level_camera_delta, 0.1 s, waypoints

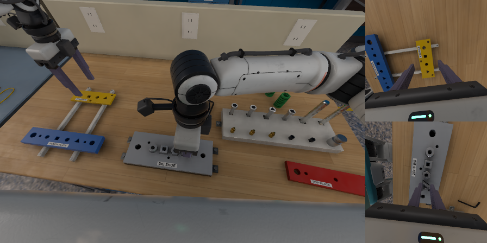R 15 395 168, 0 100 0, 14 0 99, 26. L -371 359 409, 0 100 0, 14 0 99, 80. Camera 447, 0 83 56, 100 0 0

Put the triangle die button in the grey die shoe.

R500506500500500500474 L500500500500500499500
